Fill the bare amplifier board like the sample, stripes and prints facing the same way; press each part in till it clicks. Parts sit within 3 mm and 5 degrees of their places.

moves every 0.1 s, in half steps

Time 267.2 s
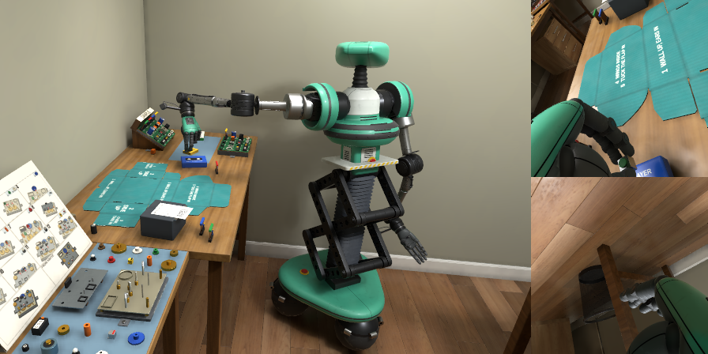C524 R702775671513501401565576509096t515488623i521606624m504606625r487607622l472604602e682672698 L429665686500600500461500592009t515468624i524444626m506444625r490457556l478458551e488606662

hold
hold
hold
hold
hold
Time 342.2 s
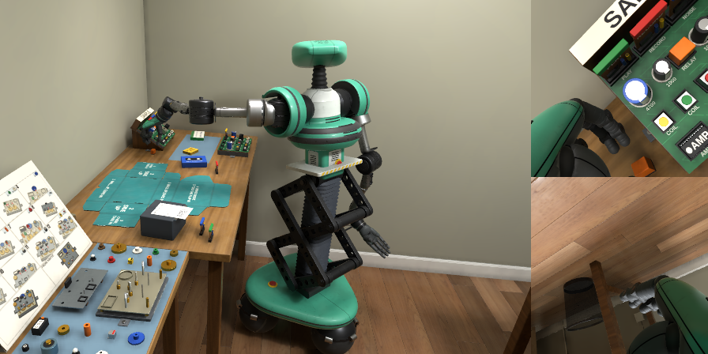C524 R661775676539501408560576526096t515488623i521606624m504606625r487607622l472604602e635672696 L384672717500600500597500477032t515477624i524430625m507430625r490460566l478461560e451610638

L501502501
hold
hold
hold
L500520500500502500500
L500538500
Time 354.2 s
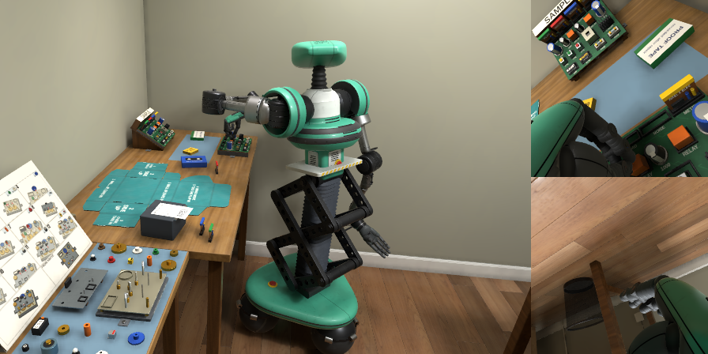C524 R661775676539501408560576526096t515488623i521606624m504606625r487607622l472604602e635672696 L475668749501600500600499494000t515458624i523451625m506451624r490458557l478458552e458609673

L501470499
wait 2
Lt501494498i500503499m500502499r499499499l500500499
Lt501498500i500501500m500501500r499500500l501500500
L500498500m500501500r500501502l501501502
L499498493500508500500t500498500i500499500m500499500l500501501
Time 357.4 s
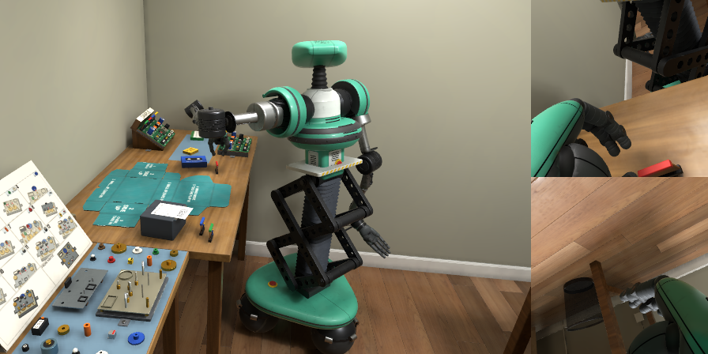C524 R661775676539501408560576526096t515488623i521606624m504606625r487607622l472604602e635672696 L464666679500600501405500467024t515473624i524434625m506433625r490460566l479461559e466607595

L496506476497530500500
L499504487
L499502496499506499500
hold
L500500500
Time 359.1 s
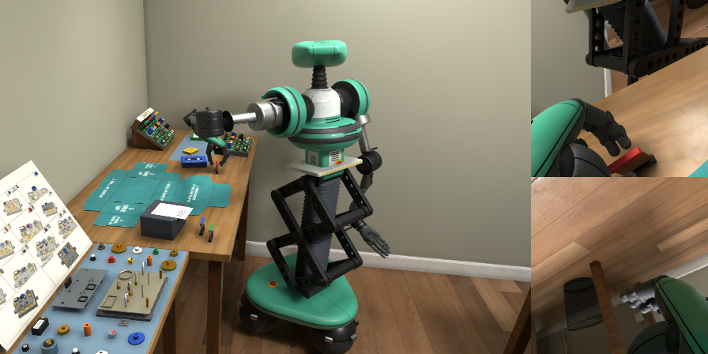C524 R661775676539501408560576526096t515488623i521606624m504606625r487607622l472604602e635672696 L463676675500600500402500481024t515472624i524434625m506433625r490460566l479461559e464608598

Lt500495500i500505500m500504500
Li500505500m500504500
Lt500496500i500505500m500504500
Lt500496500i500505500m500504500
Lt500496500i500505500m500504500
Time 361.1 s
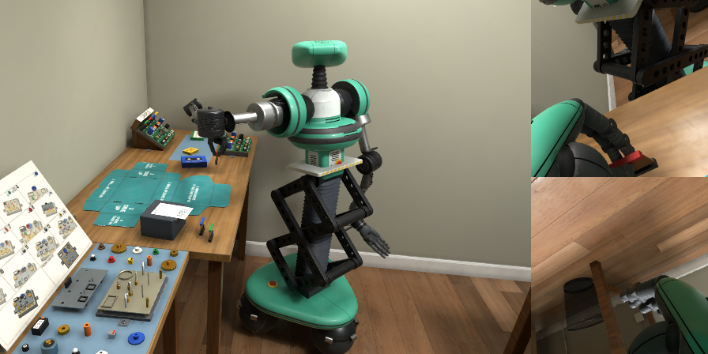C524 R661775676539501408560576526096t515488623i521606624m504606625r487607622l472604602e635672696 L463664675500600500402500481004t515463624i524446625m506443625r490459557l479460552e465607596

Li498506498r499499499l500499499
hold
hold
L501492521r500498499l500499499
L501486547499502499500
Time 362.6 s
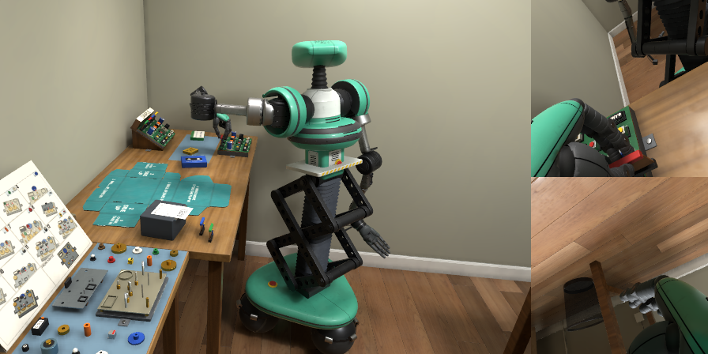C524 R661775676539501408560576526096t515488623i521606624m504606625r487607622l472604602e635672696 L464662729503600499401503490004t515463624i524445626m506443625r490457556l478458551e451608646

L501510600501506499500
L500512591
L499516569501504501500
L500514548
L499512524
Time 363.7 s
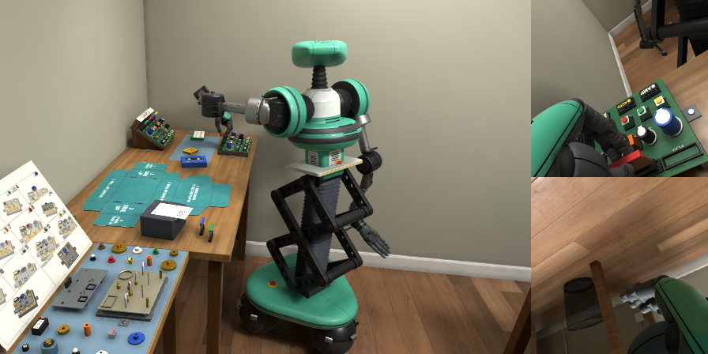C524 R661775676539501408560576526096t515488623i521606624m504606625r487607622l472604602e635672696 L464666748504600500400504494004t515463624i524445626m506443625r490457556l478458551e458611671

L499506501
hold
L500504500
L500506500
L500508500500498500500
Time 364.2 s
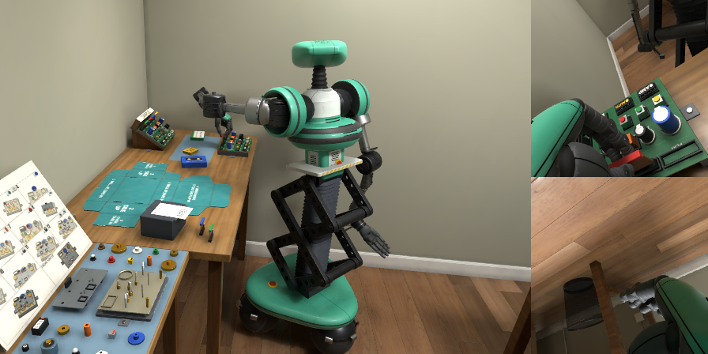C524 R661775676539501408560576526096t515488623i521606624m504606625r487607622l472604602e635672696 L464668748505600499400505496004t515463624i524445626m506443625r490457556l478458551e459612673

L500508500500496500500
L500504500500500500500
L500502500500506500500e504494504
L500500500
L500500500500500500500
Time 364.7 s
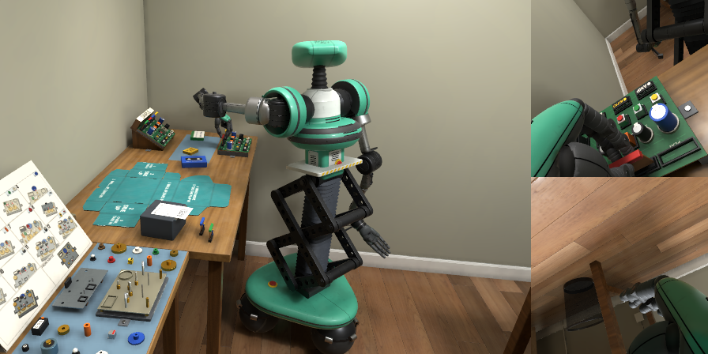C524 R661775676539501408560576526096t515488623i521606624m504606625r487607622l472604602e635672696 L464669748505600499400505498004t515463624i524445626m506443625r490457556l478458551e459612673

hold
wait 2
Lt501495499i499503499m500503499
Lt501500500i500501500m500501500
Lt500501500i500499500m500499500
Lt500501500i500498500m500498500
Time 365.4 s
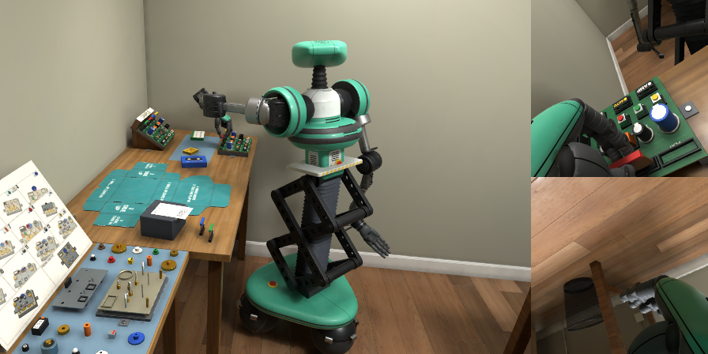C524 R661775676539501408560576526096t515488623i521606624m504606625r487607622l472604602e635672696 L464669748505600499400505497006t515465624i524444626m506443625r490457556l478458551e459612673

L500500500t500502500i500497500m500497500
Lt500503500i500497500m500497500
Li500496500r500501501l500500501
Li500496500r500502504l500502504
Lm500499500l500501503
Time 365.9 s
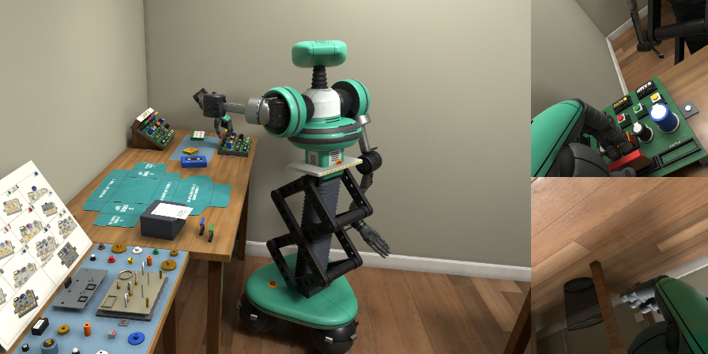C524 R661775676539501408560576526096t515488623i521606624m504606625r487607622l472604602e635672696 L464669748505600499400505497013t515468624i524439626m506439625r490458557l478459552e459612673

Lr500501506l501502505
L500494500l501500503
L500484500r500501504l500500503
L500476500r500501503l500500502
L501476499r500500502
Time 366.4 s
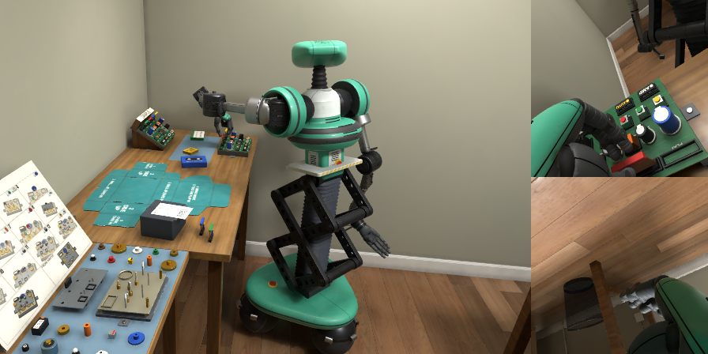C524 R661775676539501408560576526096t515488623i521606624m504606625r487607622l472604602e635672696 L464666748505600499400505497014t515468624i524438626m506438625r490460564l478460558e459611673

L501484499r500500502l501500501
L500492500l501500501
hold
Ll500501501
hold
Lt500498500i500505499m500503500
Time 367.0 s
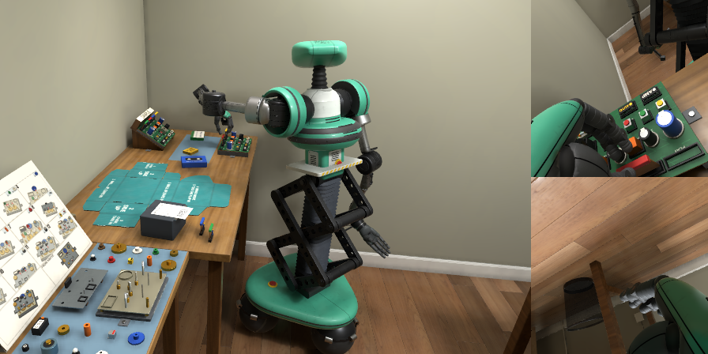C524 R661775676539501408560576526096t515488623i521606624m504606625r487607622l472604602e635672696 L464664748505600499400505497014t515468624i524438626m506438625r490460566l479461560e459610673

Lt500495500i500507499m500505500
Li500506500m500505500
Lt500496500i500505500m500505500
Lt500496500i500505500m500505500
Lt500496500i500505500m500505500
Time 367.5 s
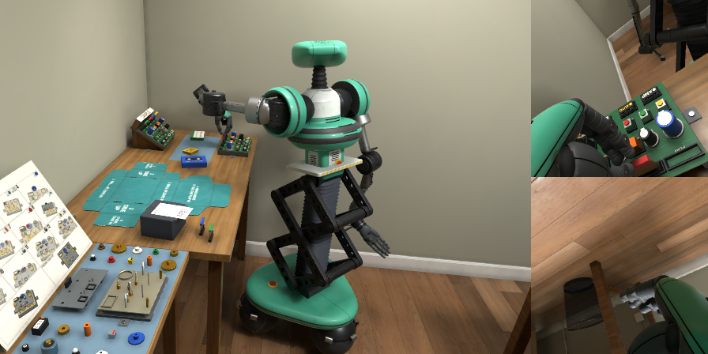C524 R661775676539501408560576526096t515488623i521606624m504606625r487607622l472604602e635672696 L464664748505600499400505497002t515462624i524446626m506445625r490460566l478461560e459610673

Lt500496500m500504500
L497500500503510506500t500498499i499502499m500502499
L494500500503518511500t501493497i499504498m500504498r500499498l500499498
L496504499503516508500t501488496i498506498m499506497r500500497l501500497
L499510499501506504500t500496499i500502499m499502499r500500497l501499497
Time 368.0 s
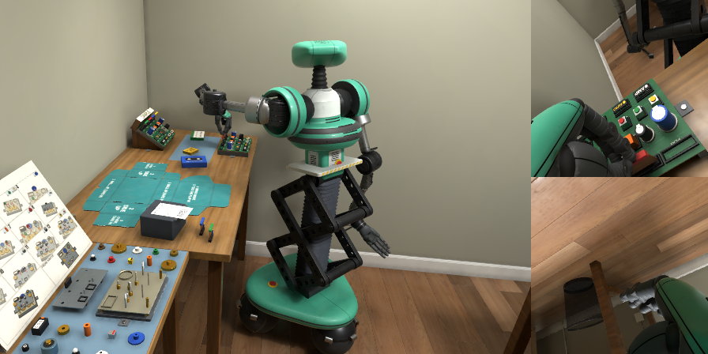C524 R661775676539501408560576526096t515488623i521606624m504606625r487607622l472604602e635672696 L463665748500600500400500505000t515458624i524450625m506450625r490460565l479461558e459610674

L501518499r500500497l501499498
L500520500r500500497l500500498
L500526500i499501500r500499498l500500498
L499530501t501496499r500499498
L497532500
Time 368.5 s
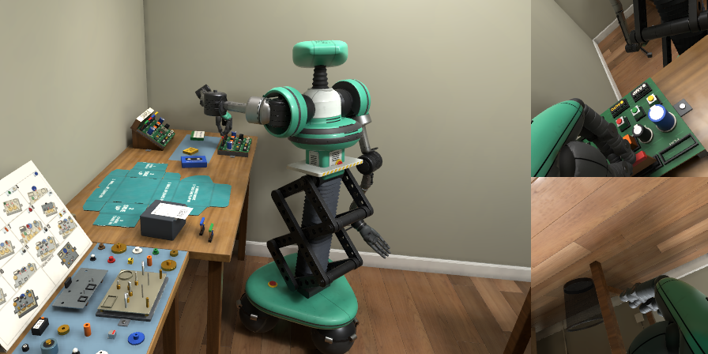C524 R661775676539501408560576526096t515488623i521606624m504606625r487607622l472604602e635672696 L464666748500600501400500506000t514459624i523452624m506450624r490459561l479460555e459611674

L496528501
L493512501
L492494503t502490497i500501500m500503499e499488501
L494476503t502487496i499503499m500505498r500499499l500499499
L499460501m500505498r500499498l500499498
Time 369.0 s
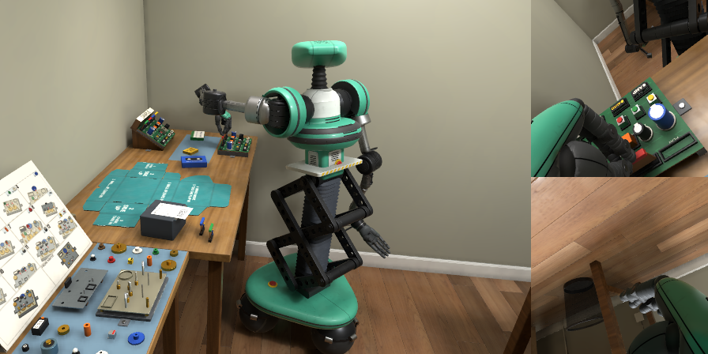C524 R661775676539501408560575526096t515488623i521606624m504606625r487607622l472604602e635672696 L463664748500600500400500505000t515458624i523451625m506450625r490459560l479460554e459609674

L501458499r500499497
L501470499t501491497i499504498m500504498l500499498
L500486500r499499498
hold
Lt501493498i499503499m500503499r499499498l500500499
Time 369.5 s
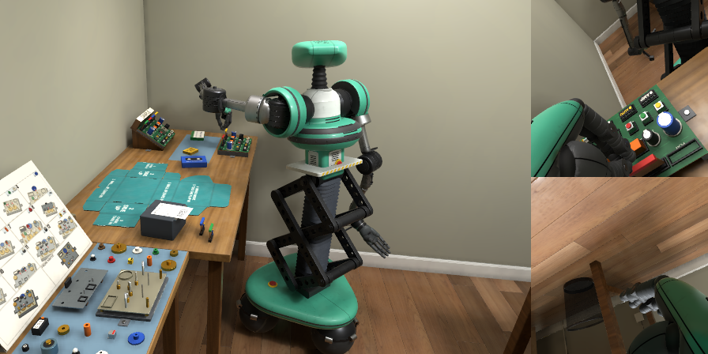C524 R661775676539501408560576526096t515488623i521606624m504606625r487607622l472604602e635672696 L463658748500600501400500505000t515457624i523450625m506450625r490457557l478458551e459607673

Lt501497499i500501500m500501500r500500501l500500501
Lt501498499r500501502l501501502
Lm499501499r500501504l501501503
Lr500501503l501501503
Lt500496499r500501502
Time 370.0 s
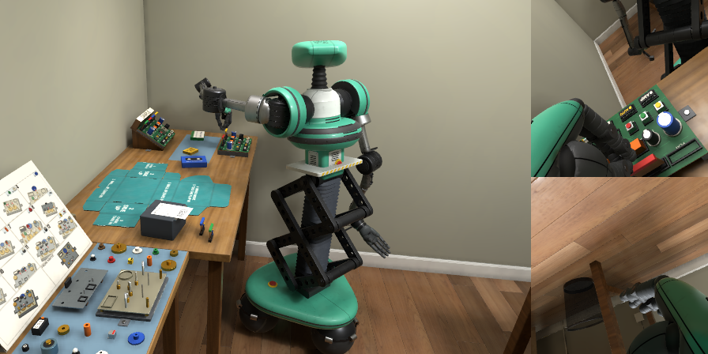C524 R661775676539501408560576526096t515488623i521606624m504606625r487607622l472604602e635672696 L463658748500600501400500505000t515458624i524450626m506450625r490459560l479460555e459607673

Lm500502499
Li499502499 B498500504
B495501512
B489503525
B484504537
B478505549
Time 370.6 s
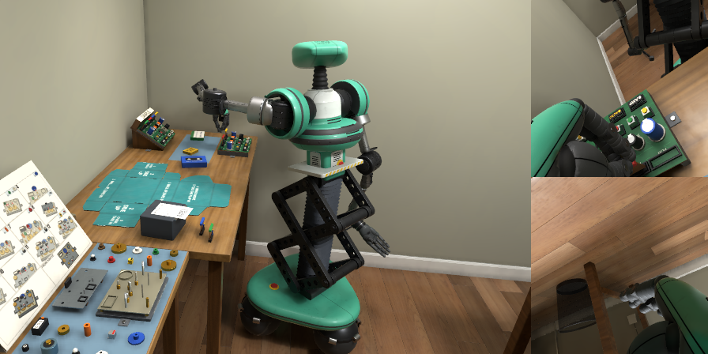C524 R662775678544501410559576529096t515488623i521606624m504606625r487607622l472604602e635672696 L460659738500600500400500499000t515458624i524450625m506450625r490459561l479460555e460607663

L501496496 B474506558
B470507567
B467507574
B464507580
B462507583
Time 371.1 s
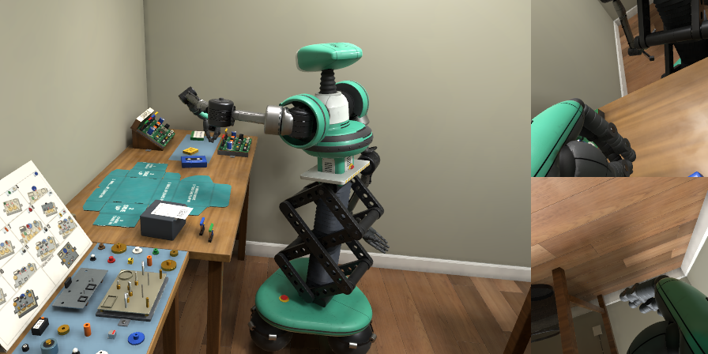C524 R665775685564501423550575542096t515488623i521606624m504606625r487607622l472604602e634672697 L454658696500600500403500476000t515458624i524450625m506450625r490459561l479460555e472607623

B462507585
B462507585
B463507583
B465507578
B468506573
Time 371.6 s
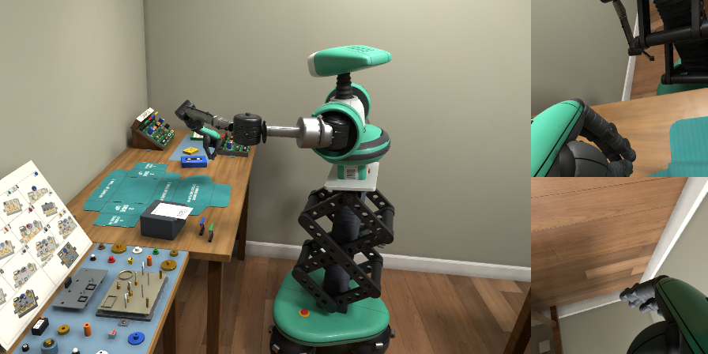C524 R667775694583501445536575555096t515488623i521606624m504606625r487607622l472604602e634672697 L462658644500600501414500449000t515458624i524450625m506450625r490459561l479460555e500607580

B471506566
B475505557
B479505546
B484504535
B490503523
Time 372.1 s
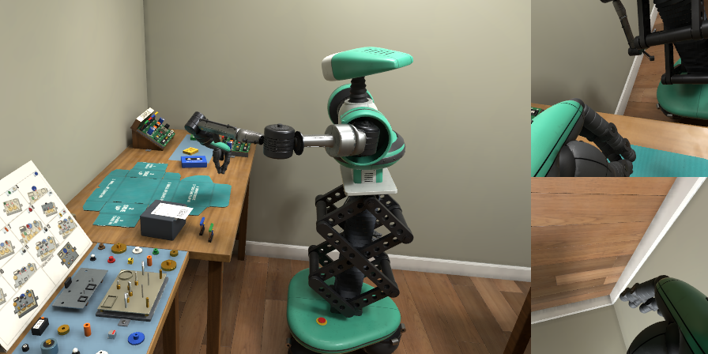C524 R666775700592501460526576560096t515488623i521606624m504606625r487607622l472604602e633672697 L473658615499600501424500435000t515458624i524450625m506450625r490459561l479460555e523607557

B496501511
hold
hold
hold
hold
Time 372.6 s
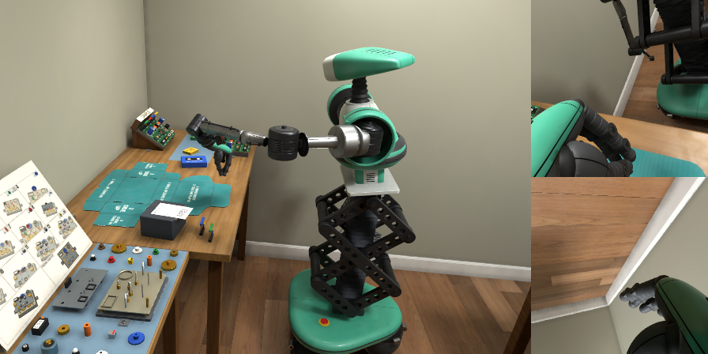C524 R666775701593501463524576561096t515488623i521606624m504606625r487607622l472604602e633672697 L475658611500600500426500433000t515458624i524450625m506450625r490459561l479460555e526607555

L500498486501486501500
L497500472501470504500t501500499i500498500m500498500r500500501l500500501
L493500453500450506500t500508500i501490501m500491500r500500502l500500502
L492500443501438507500t500514500i501488500m500485500r500499503
L492500438504432507500i500487500r500500503l500500502e558494405
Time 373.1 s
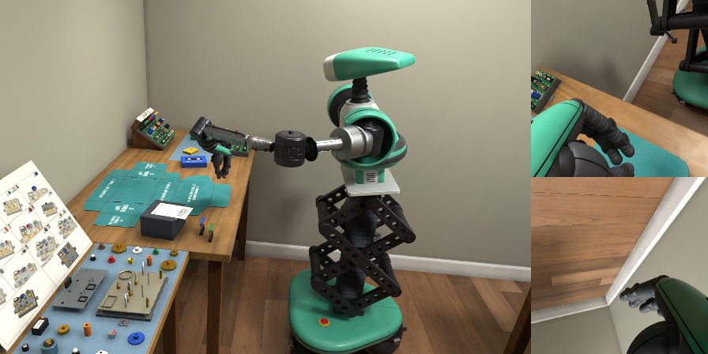C524 R666775701593501463524576561096t515488623i521606624m504606625r487607622l472604602e633672697 L474658603496600500449498414008t515465624i524442626m506441625r490459563l478460557e532607542

L493500436506432508500t500508500
L492498438506432508500m500497500l500500501
L492500438507432507500r500501501
L492500438507432507500
L492502438507432507500r500501501l501501501
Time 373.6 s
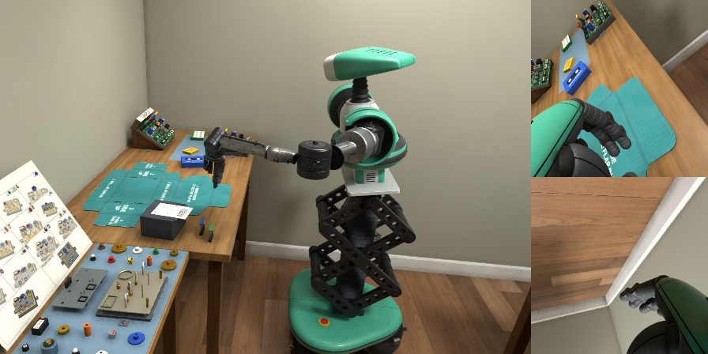C524 R666775701593501463524576561096t515488623i521606624m504606625r487607622l472604602e633672697 L471658587490599501506502400024t515473624i524434626m506433625r490460565l478460558e548606522

L492502438507432507500r500500501e566494451
L492504438510432507500e566492456
L492504438511432508500
L492506438511434508500
L492508438511434506500
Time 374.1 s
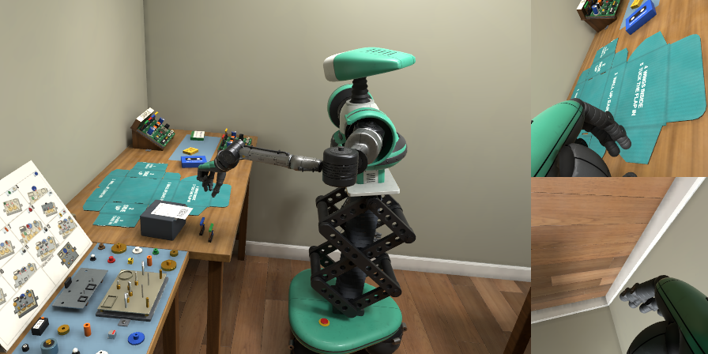C524 R666775701593501463524576561096t515488623i521606624m504606625r487607622l472604602e633672697 L469659573483599501556510418024t515473624i524434626m506433625r490460566l479461559e564606512

L492510438514432506500
L490512439514432506500
L492514441514434506500
L492516443513436507500
L492518446513442507500
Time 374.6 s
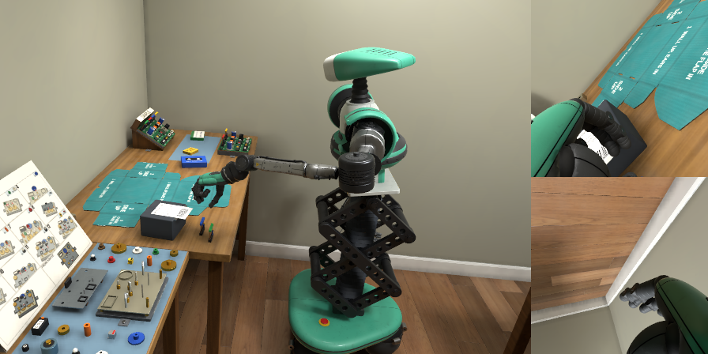C524 R666775701593501463524576561096t515488623i521606624m504606625r487607622l472604602e633672697 L466663556477597502592522468024t515473624i524434626m506433625r490460566l479461559e574607508

L493520456511454506500
L496520467508466503500
L497516483504480501500
L497510494
hold
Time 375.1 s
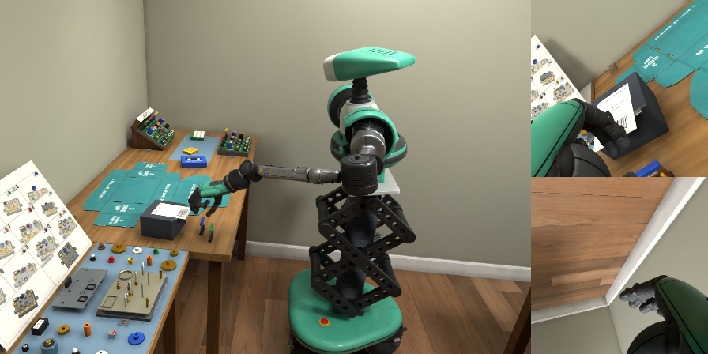C524 R666775701593501463524576561096t515488623i521606624m504606625r487607622l472604602e633672697 L465667550474597502596526494024t515473624i524434626m506433625r490460566l479461559e575609508

hold
hold
L501520501
L501538504
L501544504
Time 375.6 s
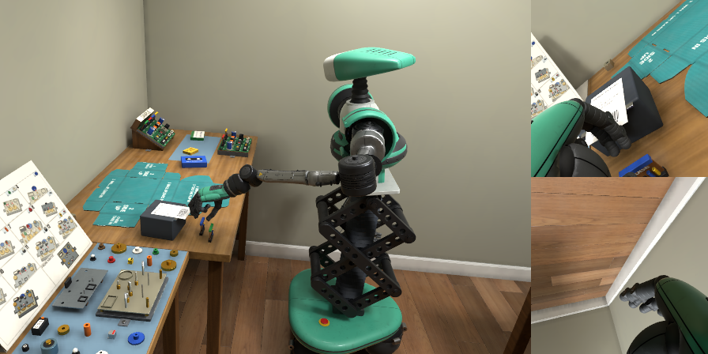C524 R666775701593501463524576561096t515488623i521606624m504606625r487607622l472604602e633672697 L465672550475597502596525493024t515473624i524434626m506433625r490460566l479461559e574609508

L500530503501502501500
L500518500
L500512500500500500500
L499506501
L499504501
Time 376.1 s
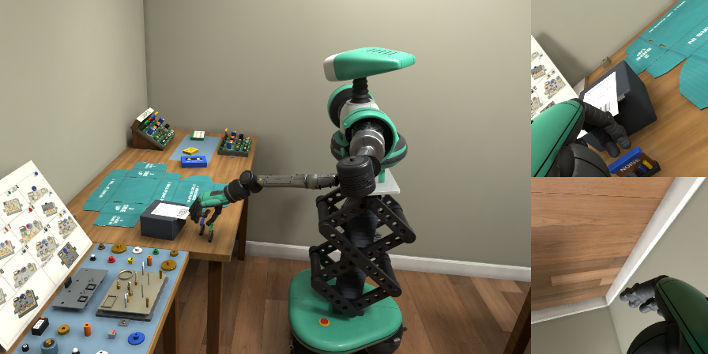C524 R666775701593501463524576561096t515488623i521606624m504606625r487607622l472604602e633672697 L465676550474596502596526493024t515473624i524434626m506435625r490460566l479461559e573610508

Lm501498501
hold
hold
Lt500496500i500506500m500505500
hold
Lt500496500i500506500m500505500
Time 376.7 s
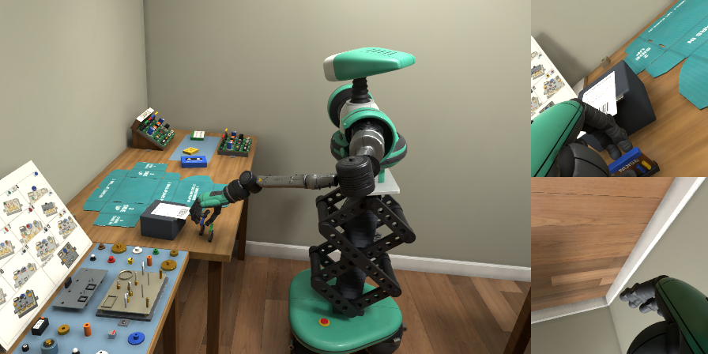C524 R666775701593501463524576561096t515488623i521606624m504606625r487607622l472604602e633672697 L465676550474597502596526493016t515470624i524439626m506439625r490460566l479461559e573610508

Lt500496500i500506500m500505500
Li500506500m500505500
Lt500497501i500506500m500505500
Lt500496501i500507500m500505500
Lt500495500m500505500
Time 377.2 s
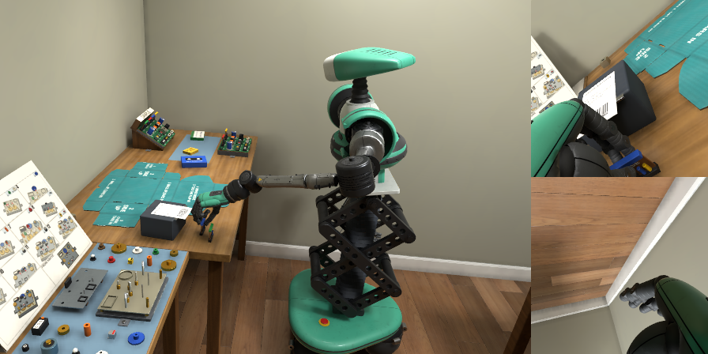C524 R666775701593501463524576561096t515488623i521606624m504606625r487607622l472604602e633672697 L465676550474597502596526493006t515466625i524446626m507445626r490460566l479461559e573610508

Lt500496498i499503498m500502499
Lt501491497i498504498m499503498r500500498l500500499
Lt501486495i498505497m499504497r500500497l500500497
Lr500500497l501500497
L500494500i498507498m500506498r500500497
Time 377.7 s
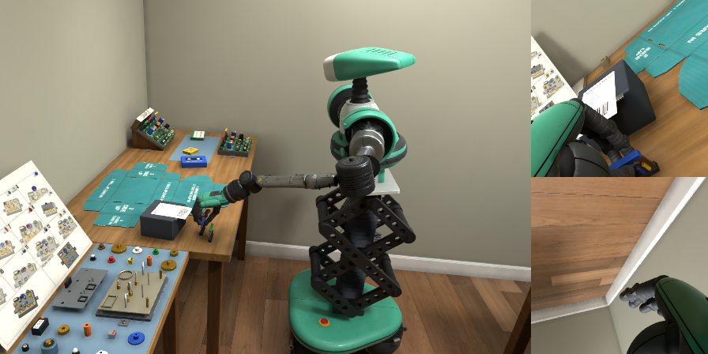C524 R666775701593501463524576561096t515488623i521606624m504606625r487607622l472604602e633672697 L465676550474597502596526493004t515465624i524447626m506445625r490460563l479461557e573610508

L500488500m500506497r500500497l501499498
L500474500r500500497l500500498
L500462500
L500454500r500499497l500500498
L500456500
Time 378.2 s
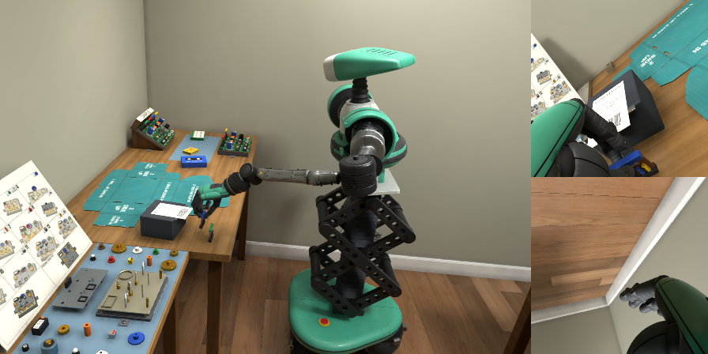C524 R666775701593501463524576561096t515488623i521606624m504606625r487607622l472604602e633672697 L465668550474597502596526493003t515465624i523447626m507446625r490459559l479460553e575609508

L500450500
L500440500i499507497m499505498r500499498l500499498
L500432500
L500434500
L500446500t502487496r499499499l500499499
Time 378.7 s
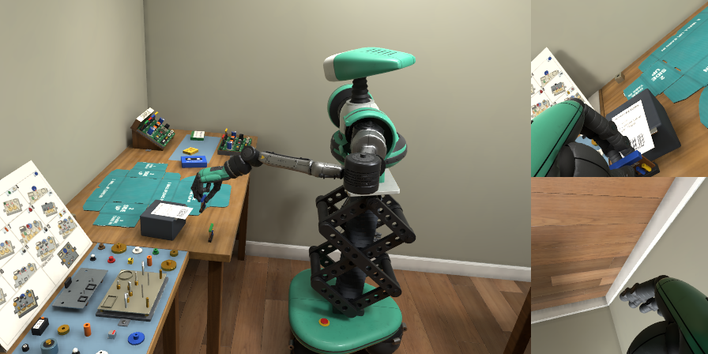C524 R666775701593501463524576561096t515488623i521606624m504606625r487607622l472604602e633672697 L465653550474597502596526493003t515465624i524447626m506446625r490458557l478459551e577607507

L500462500
L499476501
hold
L501496501
hold
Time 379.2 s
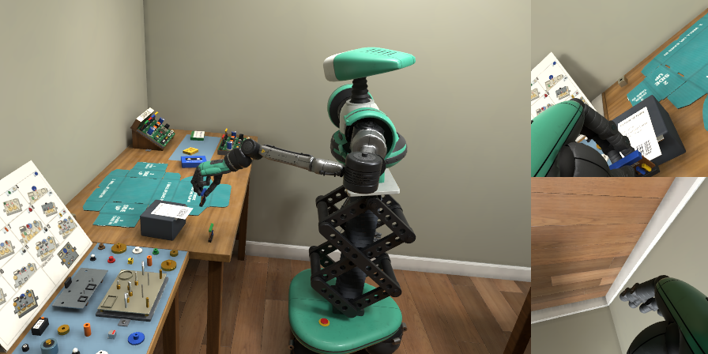C524 R666775701593501463524576561096t515488623i521606624m504606625r487607622l472604602e633672697 L465649550474597502596526493003t515465624i524447626m506446625r490458556l478458551e577607507

hold
L500500500
B501498494
B502496484
B503492471
B504489459
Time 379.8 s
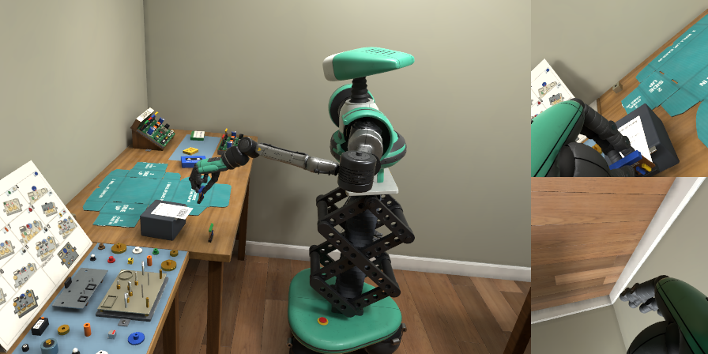C524 R667775701592501460525575561096t515488623i521606624m504606625r487607622l472604602e635672697 L463649555474597503596526490003t515465624i524447626m506446625r490458556l478458551e572607510

B505486448
B506484439
B506482431
B506480424
B507479418
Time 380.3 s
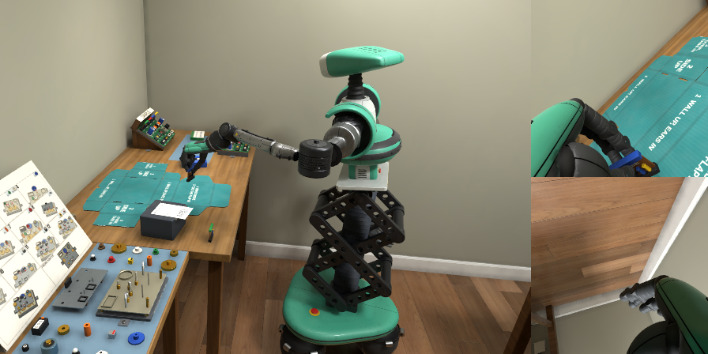C524 R680775695580501441539575553096t515488623i521606624m504606625r487607622l472604602e647672700 L447649600476597508591526469003t515465624i524447626m506446625r490458556l478458551e544607530

B507478415
B507477415
B507477416
B507478418
B507480423
